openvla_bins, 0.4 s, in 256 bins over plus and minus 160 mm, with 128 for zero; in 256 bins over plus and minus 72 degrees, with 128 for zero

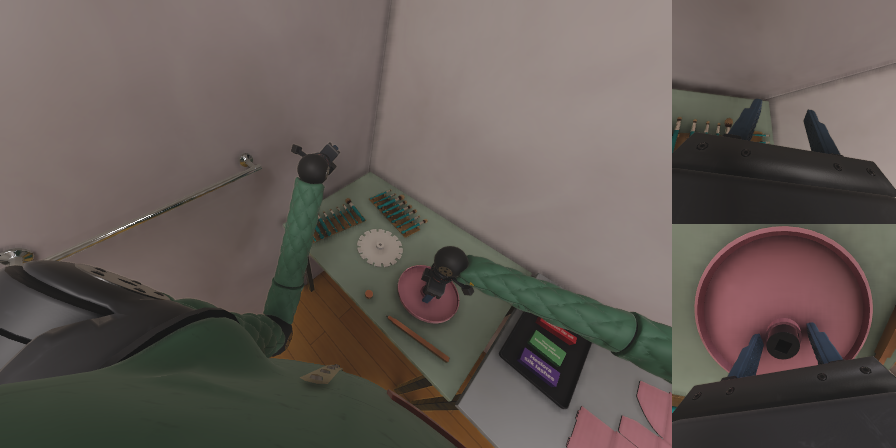R 331 241 805, 0 64 77, -45 69 -57, 62. L -25 -247 807, 18 -46 87, 66 -60 -45, 60. Base. Camera 1564, 0 -64 -77

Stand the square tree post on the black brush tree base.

128 118 117 128 128 128 144 128 128 128 128 128 128 139 128 128 128
